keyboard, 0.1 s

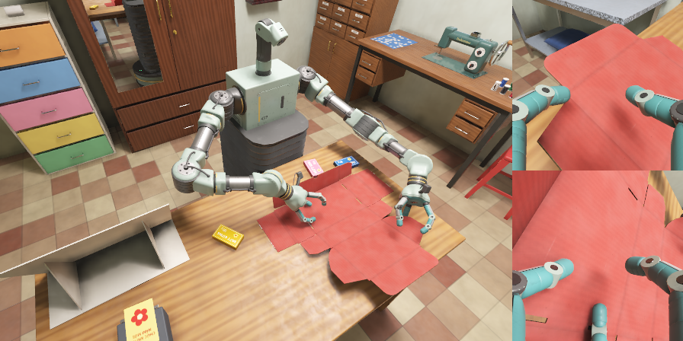R 229 847 630, 75 66 4, 37 -37 -85, 63, tips 0 -37 146, 36 21 147, -33 22 146. L 525 791 510, -33 42 -85, -87 -48 10, 71, tips 0 42 147, 35 -20 146, -42 -24 147. Base. Camera 876, 0 71 70, 100 -1 0

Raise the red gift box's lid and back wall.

R> z9 thumb 0 -2 0 L> a2 r18 w9 k2 e1 j3 x15 middle 2 0 -1
